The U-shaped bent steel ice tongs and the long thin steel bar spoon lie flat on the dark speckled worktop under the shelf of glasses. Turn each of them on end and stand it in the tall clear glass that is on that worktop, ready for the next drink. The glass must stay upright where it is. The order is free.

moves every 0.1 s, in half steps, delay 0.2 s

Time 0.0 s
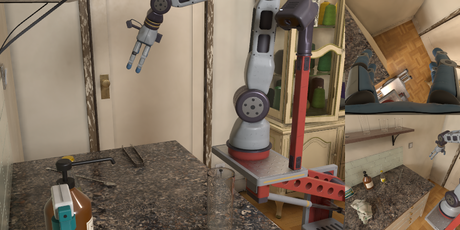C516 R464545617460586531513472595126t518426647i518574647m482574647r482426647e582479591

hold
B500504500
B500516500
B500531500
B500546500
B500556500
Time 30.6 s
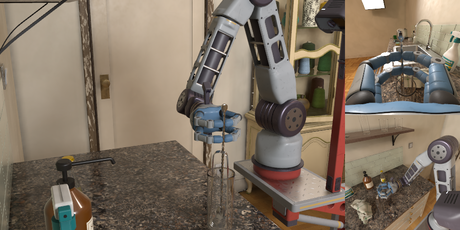C516 R527566448523502403403500477000t518492630i518507630m482507631r482492630e557485533

hold
hold
Rt500502499i500495497m500494496r500506496
Rt500499500i500499500m500499500r500501500
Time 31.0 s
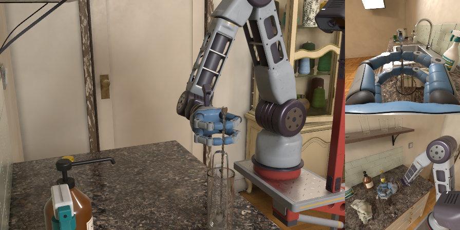C516 R527567448523502403403500477000t518492630i518507630m482507631r482492630e556485532

Ri500501500m500501500r500499500
Rt500499500
Rt500499500i500502500m500502500r500499500
Rt500496500i500505500m500505500r500495500
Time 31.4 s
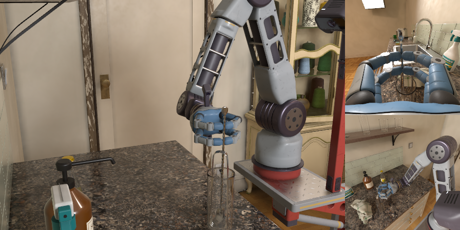C516 R527567448523502403403500477000t518491630i518507630m482507631r482492631e556485532

Rt500492500i500509500m500508500r500492500
Rt500489501i500511500m500511500r500490500
Rt500489501i500512500m500512500r500489500
Rt500489501i500512500m500512500r500488500
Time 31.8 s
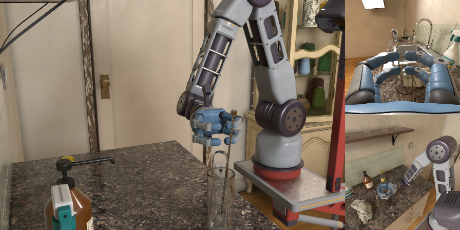C516 R527567448523502403403500477011t518486630i518513630m482513631r482487631e556485532

Rt500489500i500512500m500512500r500488500
Rt500488503i500512503m500512502r500488502
Rt500488508i500512508m500512507r500488507
Rt500492507i500510508m500509508r500490508
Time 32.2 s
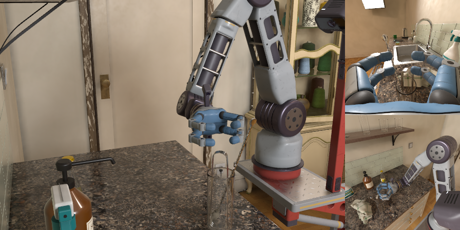C516 R527567448523502403403500477039t518472631i518527630m482527631r482473631e556485532

hold
Ri500502502m500502502r500498502
hold
hold
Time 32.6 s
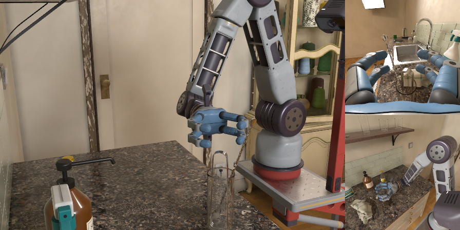C516 R527567448523502403403500477060t518462638i518538638m482537638r482462638e556485532

hold
hold
hold
hold
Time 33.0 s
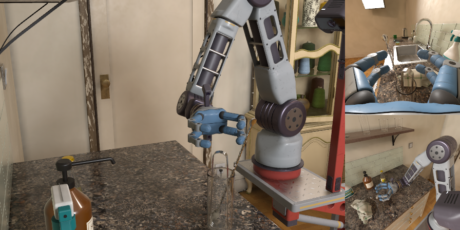C516 R527567448523502403403500477060t518462639i518538639m482538639r482462639e556485532

hold
hold
R499498506
R497492514502500501500
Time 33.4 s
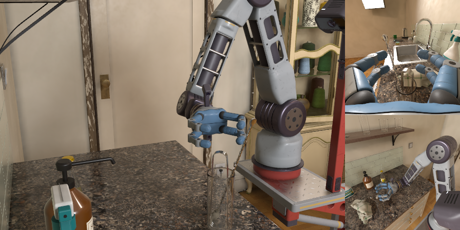C516 R527567448523502403403500477060t518462638i518538639m482538639r482462639e556485532

R494482531504500500500
R488470549510500503500
R484458567518500505500
R480446579527500506500
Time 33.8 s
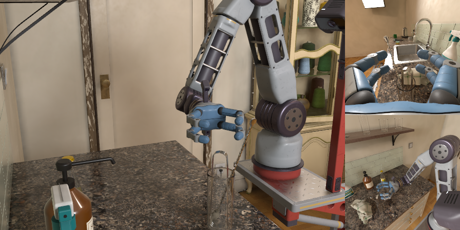C516 R527566451523504403403500477060t518462638i518538639m482538639r482462639e558484535

R480440588531500506500
R477440588534500508500
R480444583533500507500
R482448572530498508500
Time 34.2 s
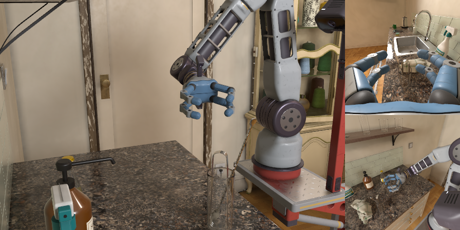C516 R522555469522523405403500478060t518462638i518538639m482538639r482462639e575479546

R486460557524498507500
R490472538516500504500
R495484520509500501500
R498494508
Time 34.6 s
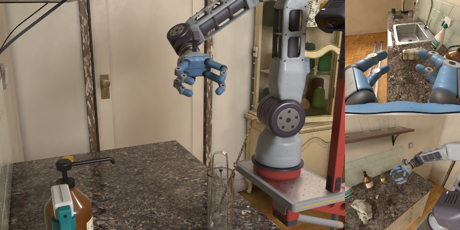C516 R519546483520542412403500478060t518462638i518538639m482538639r482462639e590479550

hold
hold
hold
hold
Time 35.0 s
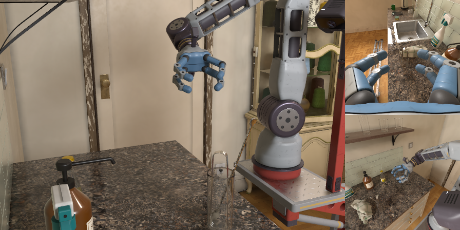C516 R519545484520544413403500478060t518462638i518538639m482538639r482462639e591479550

hold
hold
hold
hold
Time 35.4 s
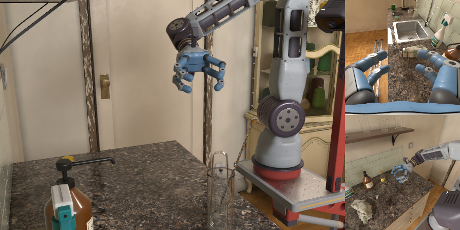C516 R519545484520544413403500478060t518462638i518538639m482538639r482462639e591479550

hold
hold
hold
hold
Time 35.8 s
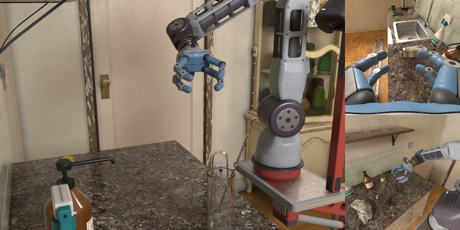C516 R519545484520544413403500478060t518462638i518538639m482538639r482462639e591479550

hold
hold
hold
hold
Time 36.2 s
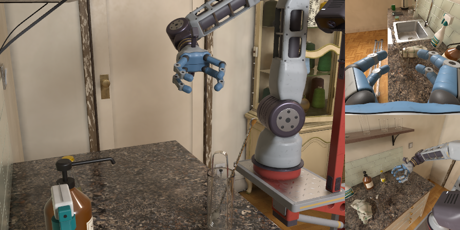C516 R519545484520544413403500478060t518462638i518538639m482538639r482462639e591479550

done
